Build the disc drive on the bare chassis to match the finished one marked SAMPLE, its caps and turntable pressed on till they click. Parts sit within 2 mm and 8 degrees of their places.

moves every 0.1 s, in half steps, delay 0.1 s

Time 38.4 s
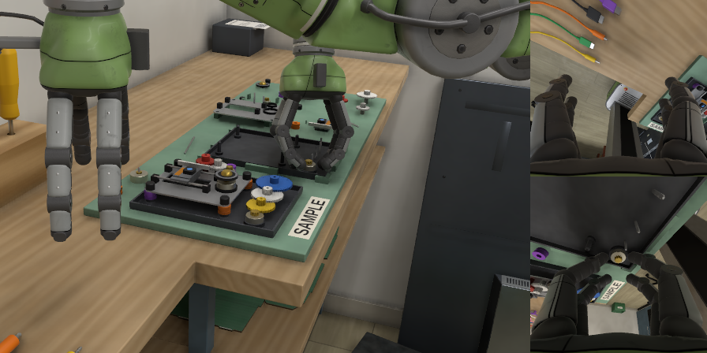C523 R524583461504594466599500512026t518479647i518521647m482519646r482480647e597540481 L468557375500600500485500599126t518574647i518426647m482426647r482574647e541518385

R467448484503520500500r500499500
R439454474504530501500m500502501
R421470468506536499500r500499500
R413486465506538499500
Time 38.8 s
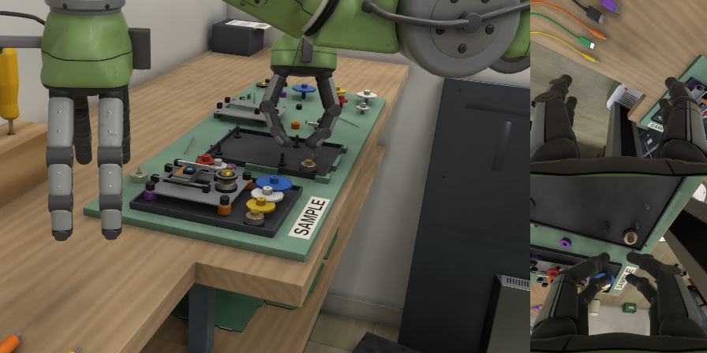C523 R514573457498595468600501495023t518481647i518519647m482519647r482481647e586538479 L469557375500600500485500599126t518574647i518426647m482426647r482574647e541518385

R409494464507536501500
R410496462506536502500
R412498463504536501500
R410498465504538501500
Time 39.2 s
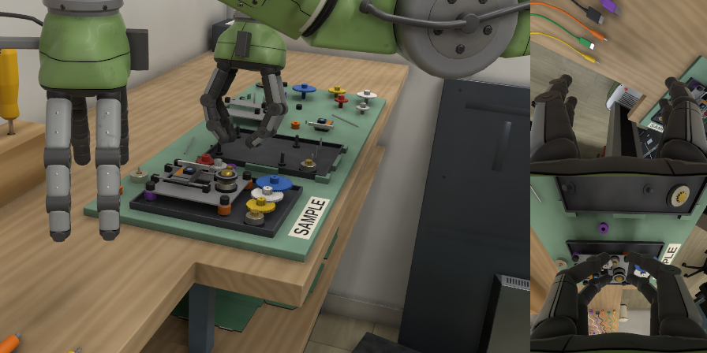C523 R494572449492596475595500468023t518481647i518519647m482519647r482481647e569535475 L468557375500600500485500599126t518574647i518426647m482426647r482574647e541518385

R409498466506538499500
R410500465506538499500 L502498501
R411502468504538501500
R414508467504536501500
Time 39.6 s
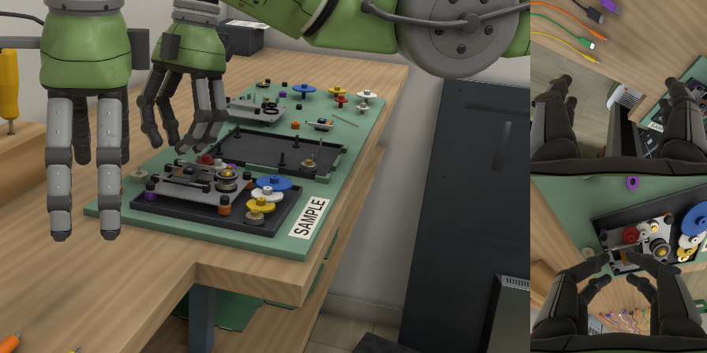C523 R473572442488598482582499443023t518481647i518519647m482519647r482481647e552527468 L468557375500600500485500599126t518574647i518426647m482426647r482574647e541518385

R420518472504534498500
R435530476503530500500
R460538486502524501500
R484540495502518501500
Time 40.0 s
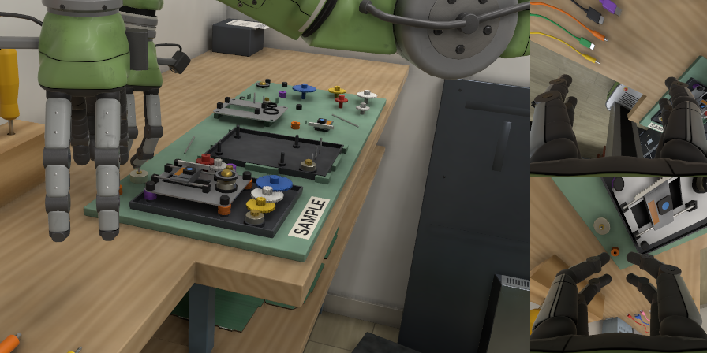C523 R457577436487599488566499425023t518481647i518519647m482519647r482481647e539515462 L468557375500600500485500599126t518574647i518426647m482426647r482574647e542518385

R497524500500510503500
hold
hold
R503500502
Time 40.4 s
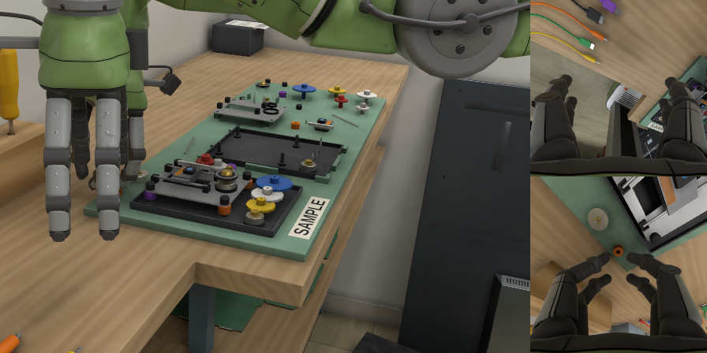C523 R455582435486598490561500421023t518481647i518519647m482519647r482481647e539515462 L468557375500600500485500599126t518574647i518426647m482426647r482574647e542518385

hold
R503506502
R503512502
R504512501
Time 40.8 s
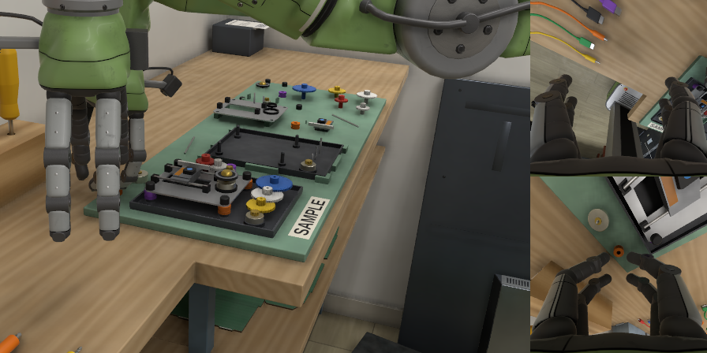C523 R455583436486598490561500421023t518481647i518519647m482519647r482481647e539515462 L468557375500600500485500599126t518574647i518426647m482426647r482574647e541518385

R504510501
R504508501
hold
R502500501
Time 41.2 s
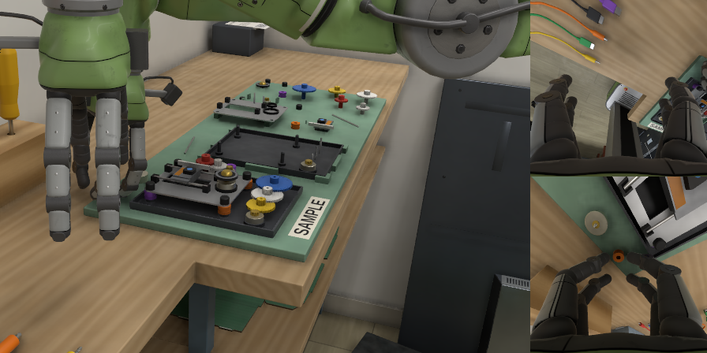C523 R455585436486598490561500421023t518481647i518519647m482519647r482481647e539515462 L468557375500600500485500599126t518574647i518426647m482426647r482574647e542518385

Rt500503500i500497500m500497500r500503500
Rt500505500i500495500m500495500r500505500
Rt500505500m500495500r500505500
Rt500504500i500494500m500495500r500505500
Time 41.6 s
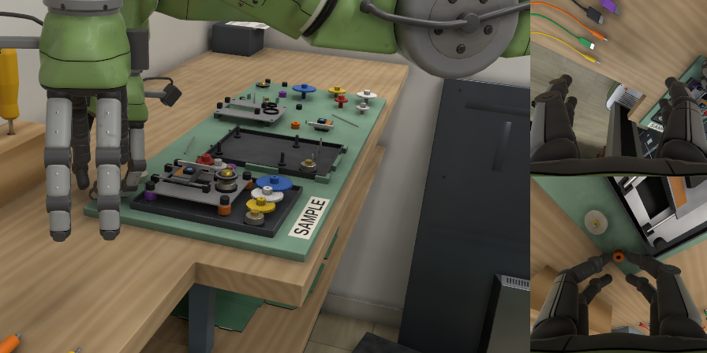C523 R455585435486598489561500421018t518484647i518518647m482516647r482484647e538515462 L468557375500600500485500599126t518574647i518426647m482426647r482574647e541518385

R503500502t500503499i500496499m500496499r500503499
Rt500504498i500494498m500495498r500504498
R503498502t500504499i500494498r500504499
R505480504500498500500m500497499
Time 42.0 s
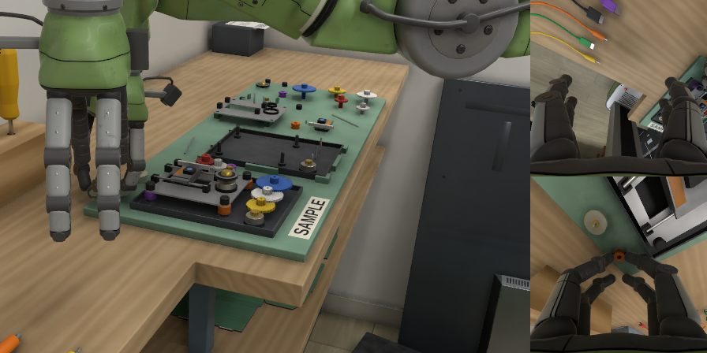C523 R455585436486598489561500421012t518487646i518515647m482511646r482488645e538515462 L468557375500600500485500599126t518574647i518426647m482426647r482574647e541518385

R509460505500494500500
R530448514500488500500
R554446528500484500500
R576458540500480500500
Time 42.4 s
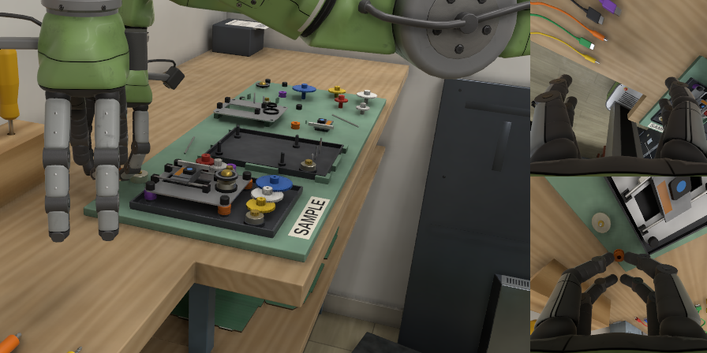C523 R459577438486598489566500425012t518487647i518515647m482509645r482491645e545521465 L468557375500600500485500599126t518574647i518426647m482426647r482574647e541518385

R590476548501478498500
R596490550500478497500
R596498550500478497500
R594500552502476497500
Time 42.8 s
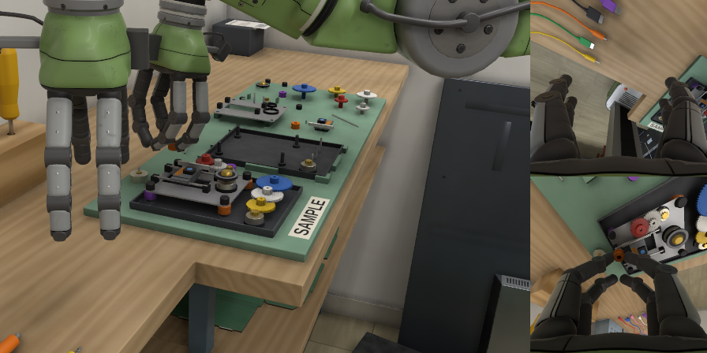C523 R478572447487598486577501436012t518487647i518515647m482509645r482491645e562532472 L468557375500600500485500599126t518574647i518426647m482426647r482574647e541518385

R596500550502476497500
R597502551500478497500
R594504552500478497500i500496499
R584508546501480496500r500499500
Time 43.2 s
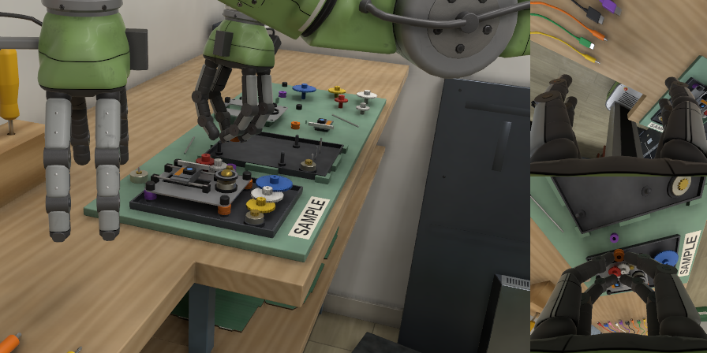C523 R499572458490598485587501450012t518487647i518515647m482509645r482491645e580538477 L468557375500600500485500599126t518574647i518426647m482426647r482574647e541518385

R570516537501482496500
R547526524501486498500t500502499m500501500
R526532513501490498500
R511522506
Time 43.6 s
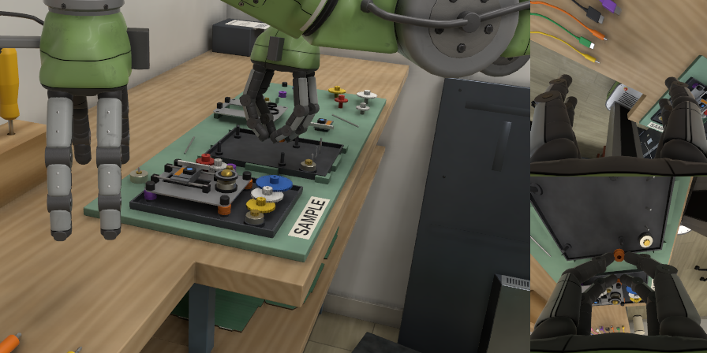C523 R512576465492598484592501461012t518487647i518515647m482509645r482490645e590540480 L468557375500600500485500599126t518574647i518426647m482426647r482574647e541518385

hold
Rt500503499m500499500r500501500
hold
hold
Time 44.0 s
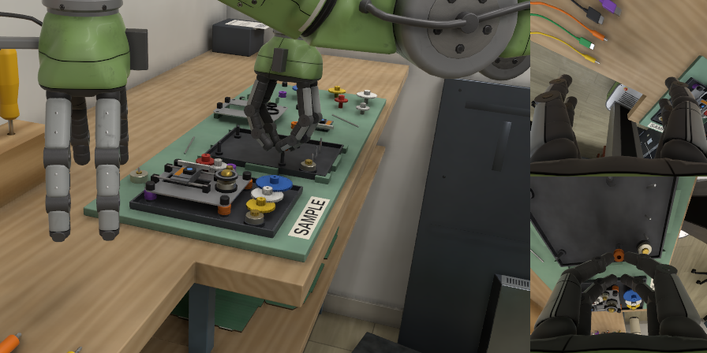C523 R513578465493599484592500462012t518487647i518515647m482509645r482490646e590540480 L468557375500600500485500599126t518574647i518426647m482426647r482574647e541518385

R503500500498500499500
R502502501497500498500
R502502501
R502504501
R502504501
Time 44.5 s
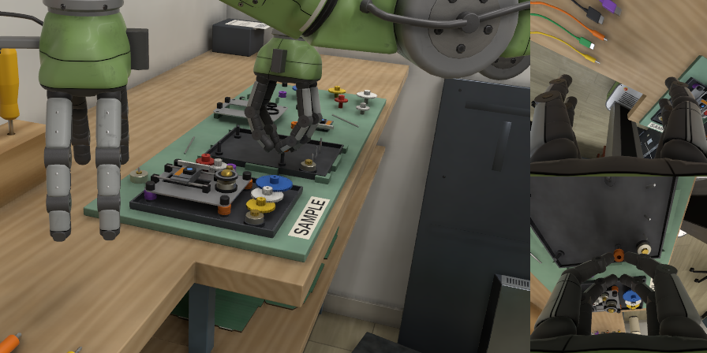C523 R513579465495598483592498462012t518487647i518515647m482509645r482491645e590540480 L468557375500600500485500599126t518574647i518426647m482426647r482574647e541518385

R503504500
R503504500
hold
hold
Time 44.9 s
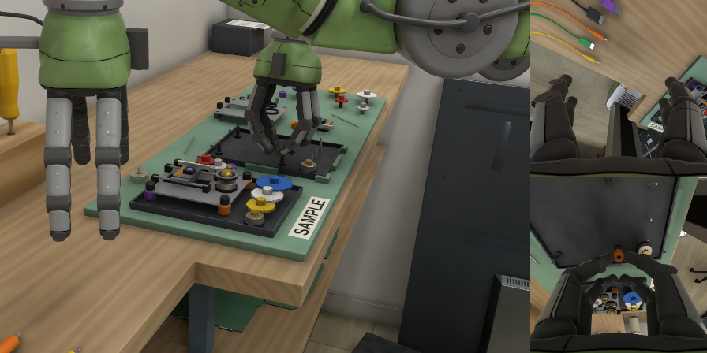C523 R513580465494598483592499462012t518487647i518515647m482509645r482491645e590541480 L468557375500600500485500599126t518574647i518426647m482426647r482574647e541518385

hold
R502504501
R502508501
R503512500
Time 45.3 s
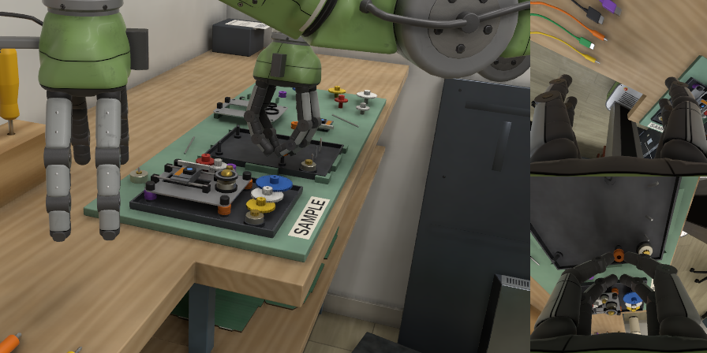C523 R513581465495598483592498462012t518487647i518515647m482509645r482491645e590541480 L468557375500600500485500599126t518574647i518426647m482426647r482574647e541518385

R503512500
R502510501
R502506501i500497499
Rt500501500i500499500
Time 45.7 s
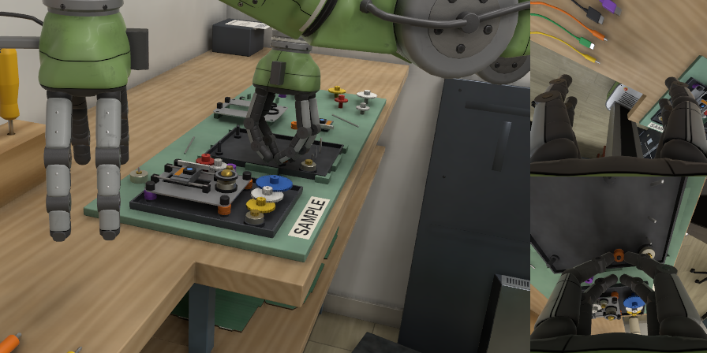C523 R512583465494598483592499462012t518487647i518515647m482509645r482491645e590542480 L468557375500600500485500599126t518574647i518426647m482426647r482574647e541518385

Rt500499500i500501500m500501500r500499500
Rt500498500i500501500m500502500r500498500
Rt500498500i500502500m500503500r500497500
Rt500497500i500503500m500503500r500497500
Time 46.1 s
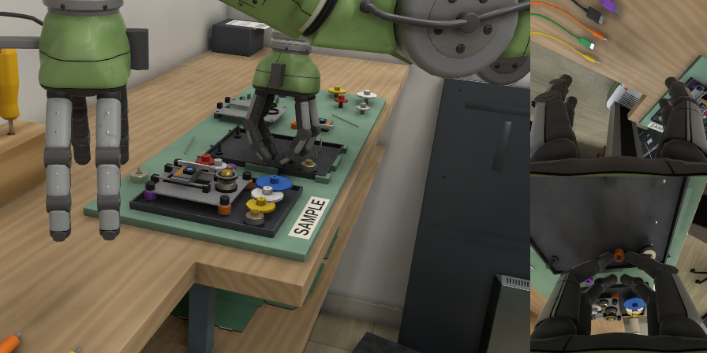C523 R512584465494598483592499462015t518485647i518516647m482510645r482489645e590542480 L468557375500600500485500599126t518574647i518426647m482426647r482574647e541518385

Rt500496500i500503500m500505501r500495501
Rt500497500i500501500m500505501r500495501
Rm500505501r500495501
Rm500504501
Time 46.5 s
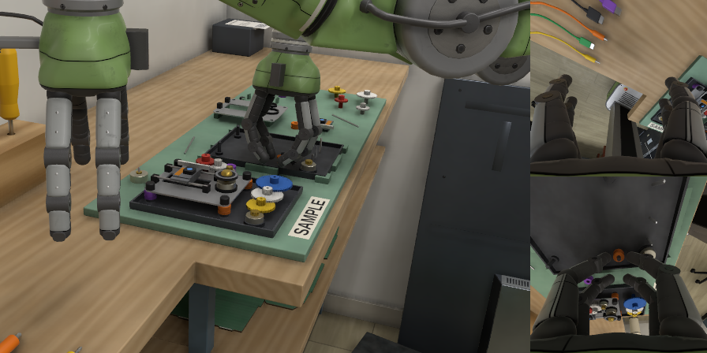C523 R512584465494598483592499462021t518482647i518519647m482515646r482484646e590542480 L468557375500600500485500599126t518574647i518426647m482426647r482574647e541518385

R503496502t500499500i500501500m500504501r500497501
R503476505499494502500r500497500
R506456512496486502500r500498500
R511450537494476501500
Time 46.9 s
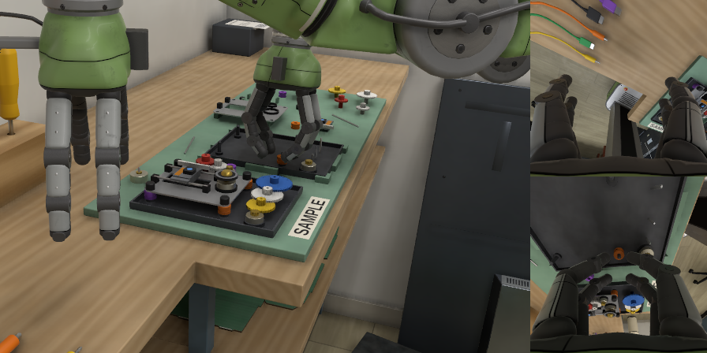C523 R513579466494598481594499467023t518481647i518519647m482519647r482481647e590540480 L468557375500600500485500599126t518574647i518426647m482426647r482574647e541518385

R516456564493468502500
R519472579493464502500
R520486587494464501500
R519494589494464501500
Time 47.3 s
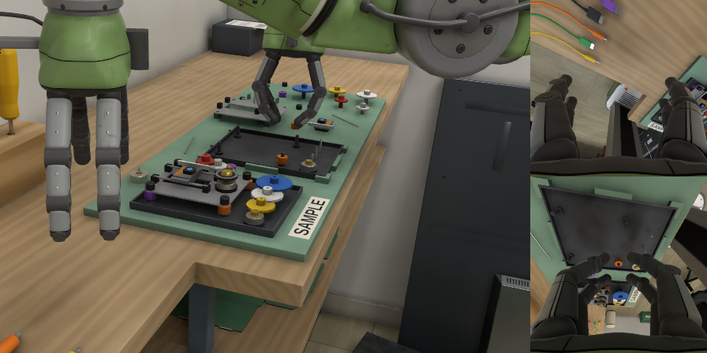C523 R517572482498597475600500492023t518481647i518520647m482519647r482481647e590533484 L468557375500600500485500599126t518574647i518426647m482426647r482574647e541518385

R517498588493464499500
R519502589493464499500
R520506587494464501500
R516518579496466499500
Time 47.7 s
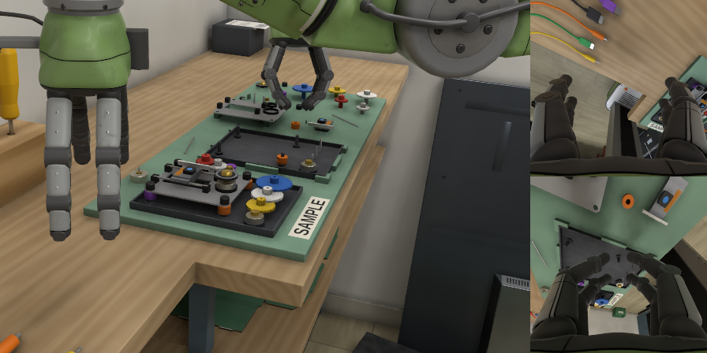C523 R521573501506595470598500519023t518481647i518520647m482519647r482481647e587526490 L468557375500600500485500599126t518574647i518426647m482426647r482574647e541518385

R515530568496468499500
R511538544497474500500e481484521 Le500502500
R507538521498482499500
R502524507
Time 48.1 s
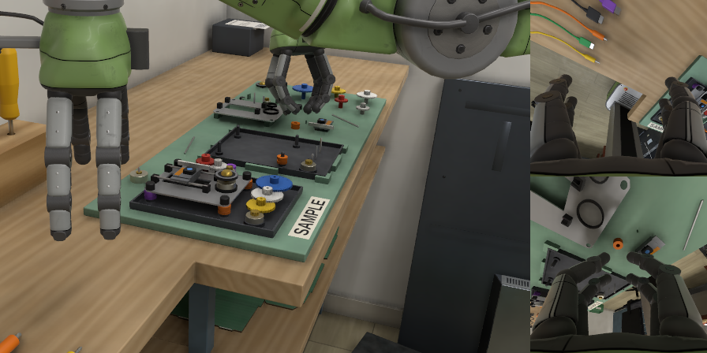C523 R523580511513594468593500537023t518481647i518520647m482519647r482481647e583522494 L468557375500600500485500599126t518574647i518426647m482426647r482574647e541518385

R502508501502498501500
hold
hold
R501504498
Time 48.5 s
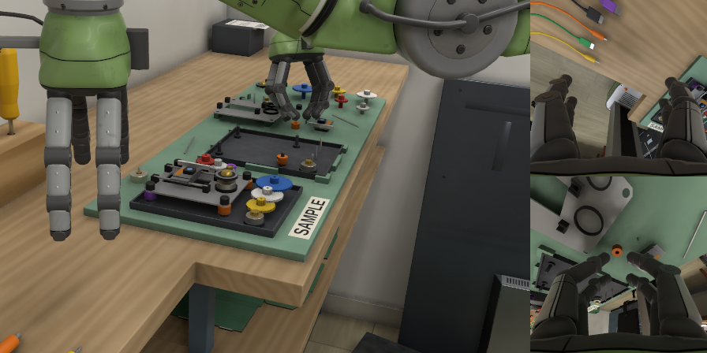C523 R523581512513594468592500538023t518481647i518520647m482519647r482481647e583523494 L468557375500600500485500599126t518574647i518426647m482426647r482574647e541518385

R500512497
R501514498
R503510500
R503506500
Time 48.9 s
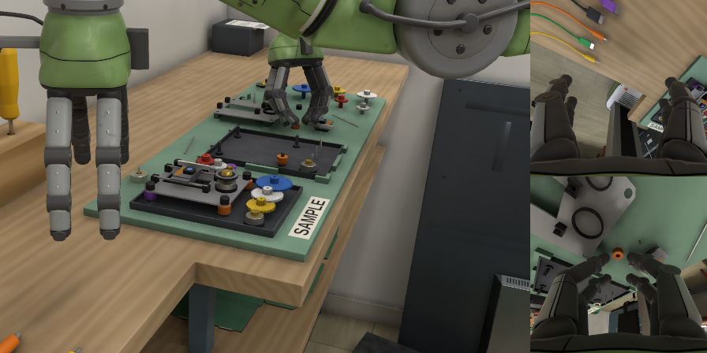C523 R523584511513594469592500538023t518481647i518520647m482519647r482481647e583524494 L468557375500600500485500599126t518574647i518426647m482426647r482574647e541518385

R503504500
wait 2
Rt500504500i500497500m500497500r500503500
Rt500506500i500494500m500495500r500505500
Rm500495500
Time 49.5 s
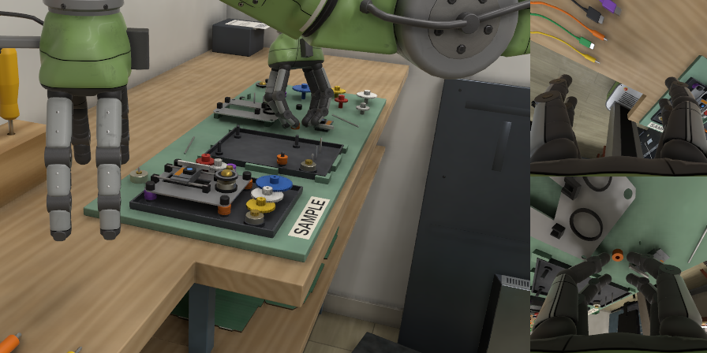C523 R523584511513594469592500538021t518483647i518519647m482518647r482482647e583525494 L468557375500600500485500599126t518574647i518426647m482426647r482574647e541518385

Rt500501500i500496500m500498500r500502500
Rt500504499i500494498m500495499r500505499
Rm500495498
R501500498i500494498
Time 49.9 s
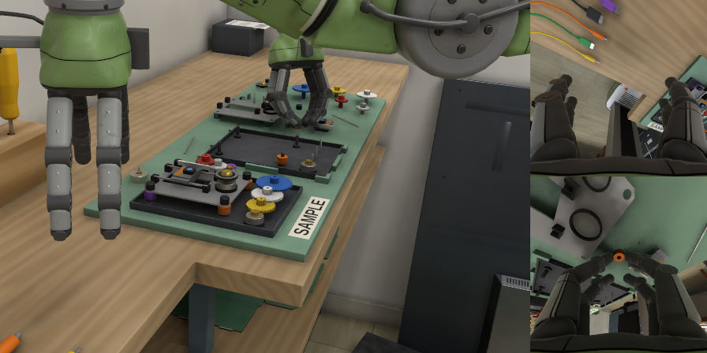C523 R523585511513594469592500538013t518487647i518516647m482513646r482486646e583525494 L468557375500600500485500599126t518574647i518426647m482426647r482574647e541518385

R501486498500502500500t500504499r500503499
R501470496500506500500
R501458486500516500500
R500454472500526500500
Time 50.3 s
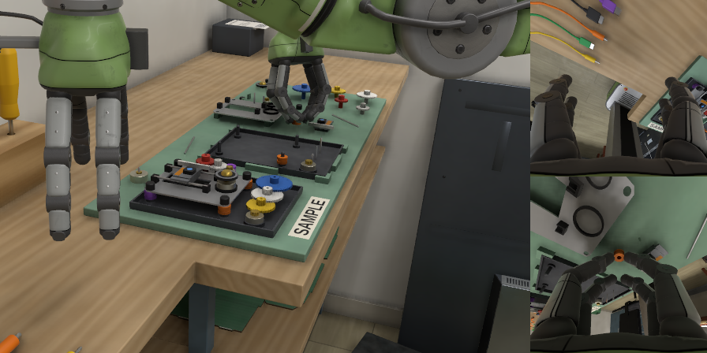C523 R523580510512594468594500535012t518488647i518515647m482510645r482490645e584523493 L468557375500600500485500599126t518574647i518426647m482426647r482574647e541518385

R499462453499530502500
R498476438497532500500
R498490432498532499500
R497498433498530499500
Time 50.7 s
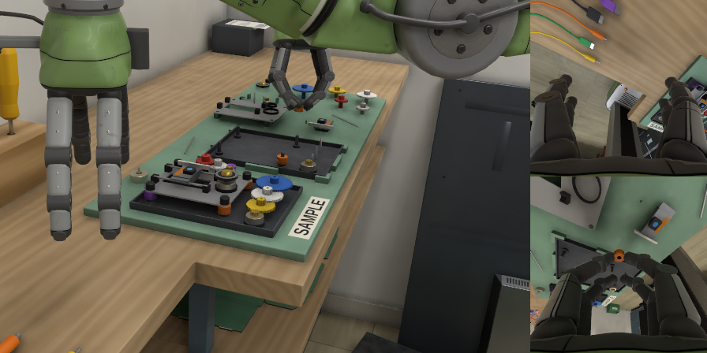C523 R522573499504594466599500512012t518488647i518515647m482510645r482490645e590526488 L468557375500600500485500599126t518574647i518426647m482426647r482574647e541518385

R497504439498528499500t500503499
R500510449499526502500r500499500
R500516464499520502500
R501518480497514500500
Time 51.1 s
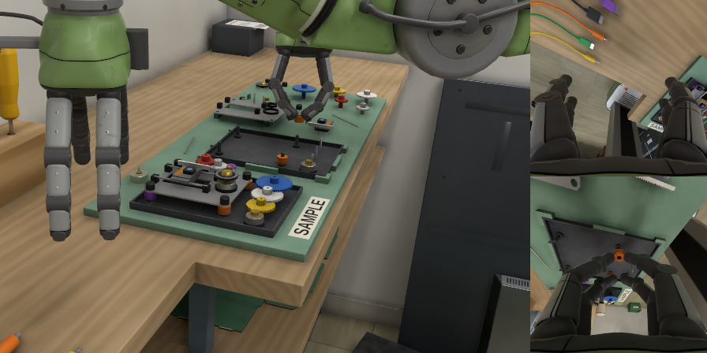C523 R521575487497594467600501491012t518488647i518515647m482510645r482490645e595533485 L468557375500600500485500599126t518574647i518426647m482426647r482574647e541518385

R502512491
R501504498
Rr500501500
hold
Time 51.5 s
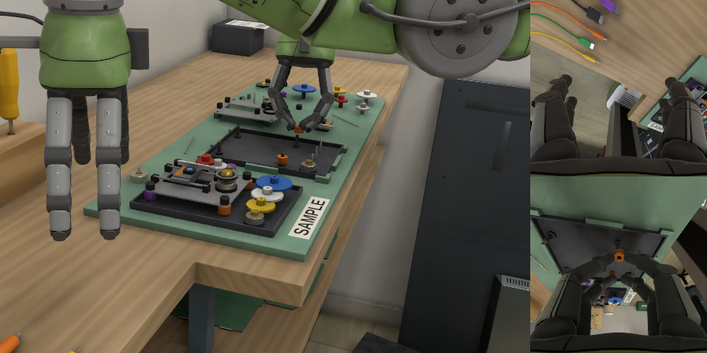C523 R520577485495594466599500487012t518488647i518515647m482510645r482489645e595534484 L468557375500600500485500599126t518574647i518426647m482426647r482574647e541518385

R503500500502500501500
R502502501506500499500
R500502500508500499500
R500502500507500501500
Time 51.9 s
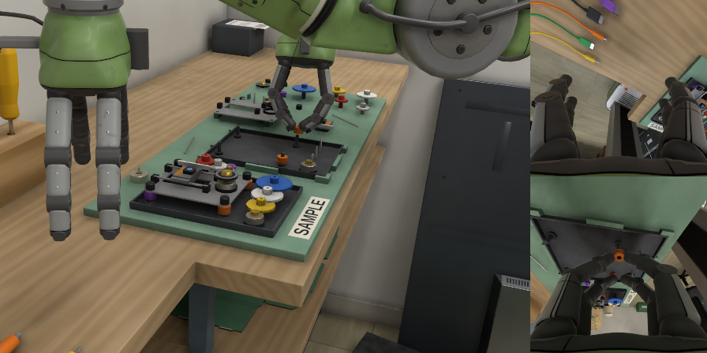C523 R520578485496595468599500487012t518488647i518515647m482510645r482490645e595534484 L468557375500600500485500599126t518574647i518426647m482426647r482574647e541518385

R500504500503500500500i500496499r500499500
R503506500
R503506500
Rm500500501
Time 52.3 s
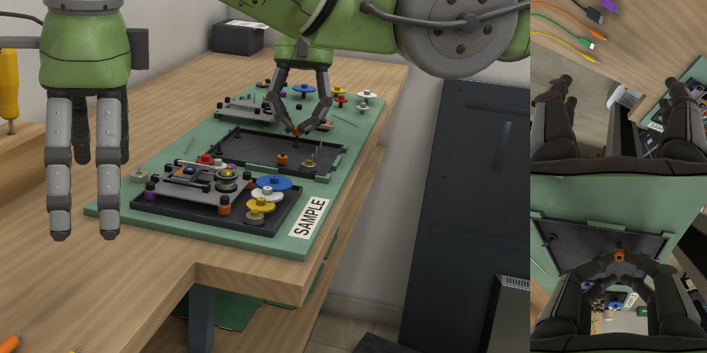C523 R520579485496595470599500487012t518488647i518515647m482510645r482490645e595535484 L468557375500600500485500599126t518574647i518426647m482426647r482574647e541518385

R502500501
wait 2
Ri500496499m500501500
R503500500t500502499i500497499r500499501
R503504500m500502500
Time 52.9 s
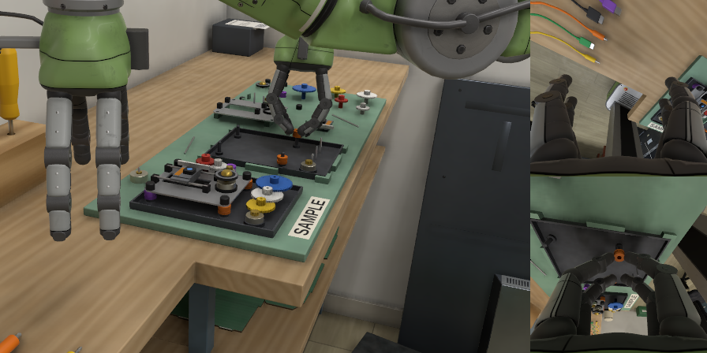C523 R520579485496595470599500487012t518488647i518516647m482510646r482489645e595535484 L468557375500600500485500599126t518574647i518426647m482426647r482574647e541518385

R503510500r500498500
R502512501r500499500
R502512501t500503499i500496499m500499500r500501500
R503510500i500495498m500498499r500502499
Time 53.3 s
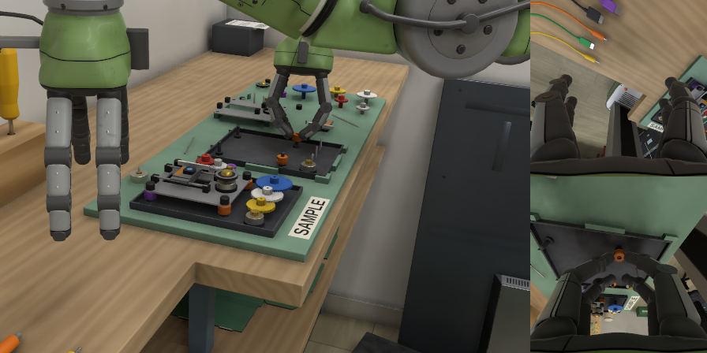C523 R520582485496595470599500487012t518487647i518516647m482512646r482488646e596536484 L468557375500600500485500599126t518574647i518426647m482426647r482574647e541518385

R503508500i500496499
Rt500501500i500499500m500501500r500499500
Rt500499500i500501500
Rt500498500i500502500m500503501r500497501
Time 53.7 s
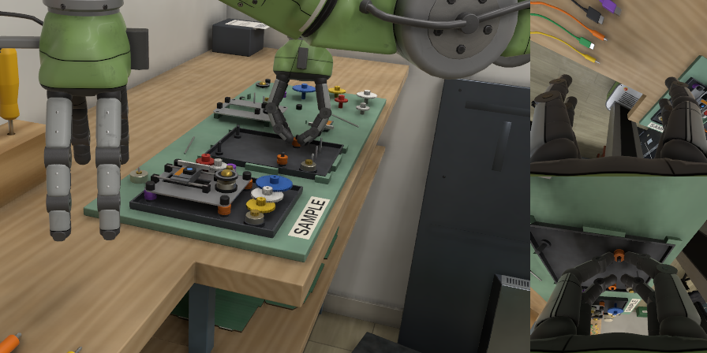C523 R520583485496595470599500487013t518487647i518516647m482511645r482489645e596536484 L468557375500600500485500599126t518574647i518426647m482426647r482574647e541518385

Rt500498500i500502500m500504501r500496501
Rt500497500i500503500m500504500r500496500
Rt500496500m500504500r500496500
Ri500501499m500503500r500497500
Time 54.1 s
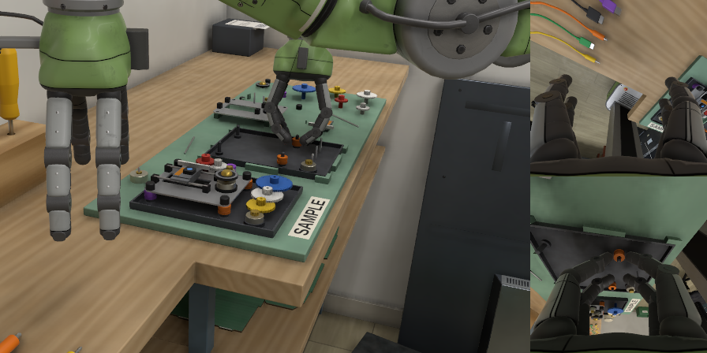C523 R520583485496595470599500487019t518483647i518519647m482515646r482485646e596536484 L468557375500600500485500599126t518574647i518426647m482426647r482574647e541518385

Rm500503501
Rr500498501
R500496500t500499499i500501500m500503500r500498500
R500476497500502500500m500502500r500498500
R495458493500506500500t500499500
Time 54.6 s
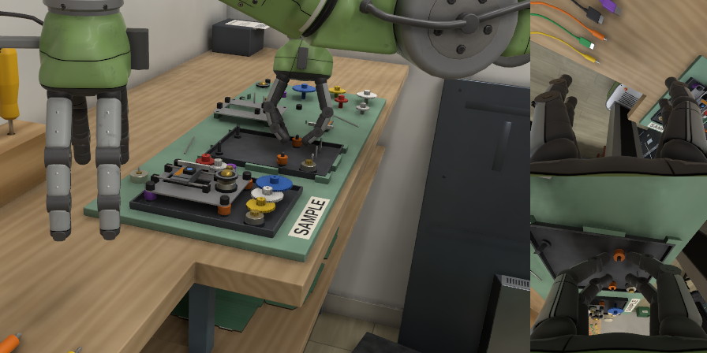C523 R520582485496595470599500487022t518481647i518519646m482518646r482482646e596536484 L468557375500600500485500599126t518574647i518426647m482426647r482574647e541518385

R477452474499510502500
R460456453497512500500
R446470439497514500500
R439484432497516500500
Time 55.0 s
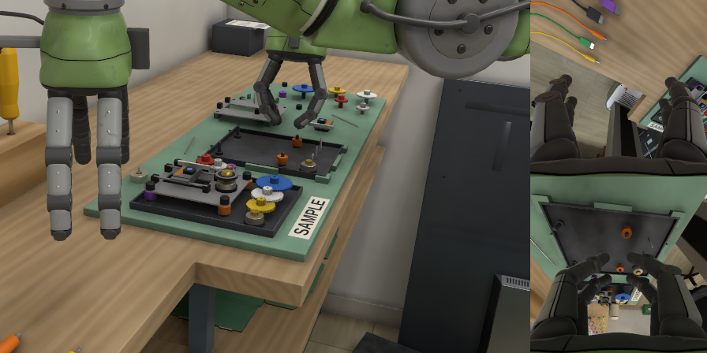C523 R513573478493595470598500479023t518480647i518519646m482519646r482481646e589534484 L469557375500600500485500599126t518574647i518426647m482426647r482574647e541518385

R438496430496516502500
R441506433496514502500
R451520443496514502500
R461532456498514503500
